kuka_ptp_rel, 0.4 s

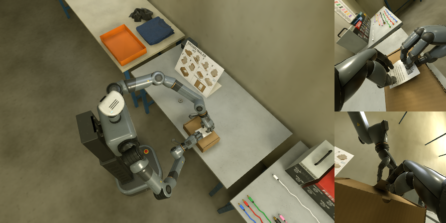R joints 18 51 -64 91 -91 -57 155, 559 -126 910, 86 30 -41, 45 -10 89, 0, tips 16 39 123, 24 49 123, 6 54 123, -13 52 120. L joints 88 24 -109 56 -38 30 134, 619 -108 917, -1 1 -100, -39 92 1, 23, tips 17 -27 124, 25 -67 124, 6 -67 125, -14 -67 121. Torso joints 701. Base. Camera 162 -639 2438, 14 45 -88, 93 -36 -3

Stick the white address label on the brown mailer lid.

R: PTP_REL {A1 0.03, A2 0.08, A3 -0.01, A4 -0.16, A5 -0.05, A6 0.01, A7 0.34}
L: PTP_REL {A1 -2.84, A2 -4.74, A3 0.04, A4 -6.12, A5 0.96, A6 0.13, A7 -2.08}
L: GRIP(23.4)
